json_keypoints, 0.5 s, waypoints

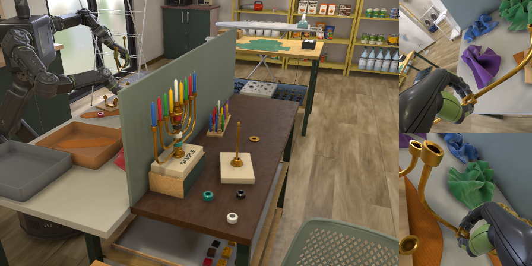R 519 -209 856, -1 0 -100, 100 4 -1, 15, tips 15 31 124, 23 61 125, 6 60 125, -10 43 56, -22 42 51. L 459 217 975, 2 -1 -100, -100 5 -2, 14, tips 16 -31 124, 24 -61 125, 6 -61 125, -10 -42 56, -22 -42 51. Base. Camera 736 -1880 1542, 8 89 -45, 100 -9 0
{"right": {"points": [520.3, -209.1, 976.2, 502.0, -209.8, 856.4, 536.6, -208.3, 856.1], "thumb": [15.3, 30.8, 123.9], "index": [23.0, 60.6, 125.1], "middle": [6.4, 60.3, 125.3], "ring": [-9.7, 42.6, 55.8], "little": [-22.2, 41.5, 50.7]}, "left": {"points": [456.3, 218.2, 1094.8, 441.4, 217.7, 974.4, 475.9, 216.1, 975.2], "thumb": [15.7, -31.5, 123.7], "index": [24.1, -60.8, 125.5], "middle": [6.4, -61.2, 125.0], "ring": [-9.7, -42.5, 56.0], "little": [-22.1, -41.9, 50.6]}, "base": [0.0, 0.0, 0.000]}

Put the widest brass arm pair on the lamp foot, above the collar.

{"right": {"points": [484.0, -181.5, 1160.5, 473.1, -181.3, 1040.6, 494.1, -181.4, 1040.5], "thumb": [19.0, 63.9, 109.3], "index": [21.5, 44.9, 119.3], "middle": [5.2, 43.8, 117.3], "ring": [-9.8, 42.8, 55.6], "little": [-21.9, 41.5, 50.6]}, "left": {"points": [455.8, 218.4, 1095.6, 448.3, 217.5, 975.5, 468.2, 216.5, 975.9], "thumb": [19.9, -63.6, 109.2], "index": [20.6, -42.4, 118.2], "middle": [5.3, -45.7, 117.6], "ring": [-9.8, -42.7, 56.0], "little": [-21.4, -41.1, 51.2]}}
